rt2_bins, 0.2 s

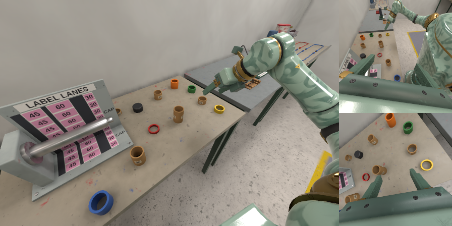R 494 -365 176, 54 16 -83, 1 -98 -18, 76. L 329 170 366, 11 -85 -52, -98 0 -21, 110. Base. Camera 180 -33 449, 67 -29 -68, -40 -92 0

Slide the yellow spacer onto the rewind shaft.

0 135 115 113 123 140 102 79 128 128 128 128 128 128 0 128 128 128
